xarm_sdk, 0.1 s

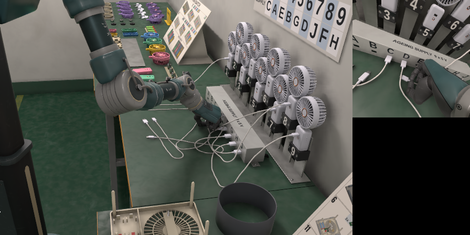R 356 -498 795, 24 5 -97, 23 -97 1, 0, tips 18 37 105, 19 52 107, 6 43 71, -10 40 63, -21 39 57. Base. Camera -738 -602 1470, 85 17 -51, 22 -97 4
arm.set_servo_cartesian([355.6, -498.0, 794.5, 179.4, -14.2, 13.3])
arm.set_gripper_position(0)
arm.move_thumb(18.0, 37.4, 105.2)
arm.move_index(19.4, 51.5, 107.0)
arm.move_middle(6.2, 43.4, 71.1)
arm.move_ring(-10.1, 40.0, 63.2)
arm.move_little(-20.8, 39.1, 56.8)
base.move(0.0, 0.0, 0.0)

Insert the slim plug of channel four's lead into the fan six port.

arm.set_servo_cartesian([351.1, -497.4, 789.8, 179.7, -14.0, 13.1])
arm.move_thumb(20.3, 59.0, 90.8)
arm.move_index(23.7, 31.6, 91.5)
arm.move_middle(6.1, 43.4, 68.8)
arm.move_ring(-10.2, 40.1, 60.9)
arm.move_little(-20.8, 39.1, 54.8)
